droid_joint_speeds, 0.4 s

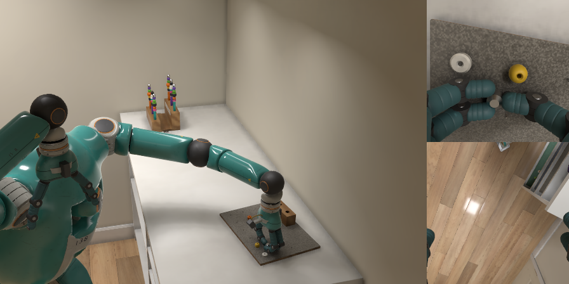R joints 170 100 -90 121 140 -116 4, 278 -284 1166, -1 0 -100, 47 88 0, 126, tips 0 -75 146, 12 74 147, -12 74 147. L joints 98 41 -57 54 -104 93 171, 655 187 808, -2 0 -100, -75 66 1, 5, tips 0 11 129, 12 -11 130, -12 -10 130. Torso joints 391. Base. Camera 874 -1064 1772, -27 86 -43, 95 30 0

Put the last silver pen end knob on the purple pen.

[0.00, 0.00, 0.00, 0.00, 0.00, 0.00, 0.00, 0.00, 0.000, 0.000, 0.000, 0.000, 0.000, 0.000, 0.000, 0.000, 0.000, 0.06, 0.04, 0.02, 0.05, 0.03, 0.08, -0.02, 1.00, 0.000, 0.000, 0.000, 0.000, 0.000, 0.000, 0.000, 0.000, 0.000, 0.000, 0.000, 0.000, 0.000]
